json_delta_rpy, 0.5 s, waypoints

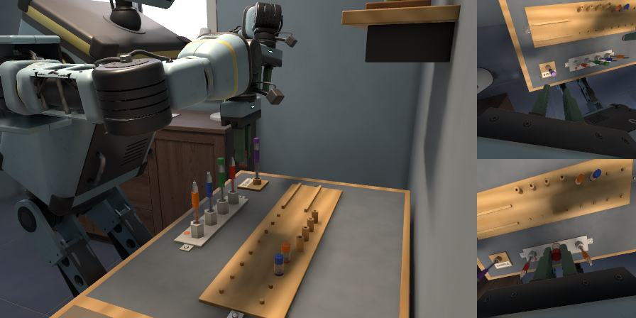R 427 -27 179, 0 0 -100, 0 -100 0, 17. L 360 272 283, 0 -25 -97, -39 -89 23, 26. Base. Camera 742 -757 414, -39 87 -30, 92 40 -2

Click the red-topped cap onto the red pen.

{"right": {"position": {"x": -77.2, "y": 114.2, "z": 0.4}, "rotation": {"roll": 0.2, "pitch": 0.1, "yaw": 0.1}, "grip": 0.00}, "left": {"position": {"x": 0.2, "y": -0.2, "z": 0.2}}}
